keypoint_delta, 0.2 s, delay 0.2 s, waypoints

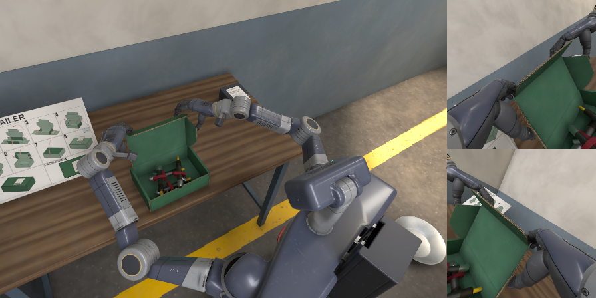R -66 864 879, -50 87 3, -79 -46 40, 81, tips 13 -2 125, 21 94 126, 4 96 125, -12 96 122, -27 92 108. L -263 864 751, 18 87 46, 6 46 -89, 82, tips 13 3 125, 21 -94 126, 4 -95 125, -13 -96 122, -28 -97 106. Base. Camera 1085, 7 75 65, 100 -9 0

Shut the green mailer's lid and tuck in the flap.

R500502493490496503502498496t502502500i500502500m500501500r500495500l500500500 L508502496499496514500498498t502497500i500498500m501500500r500506500l500504502 B501500500
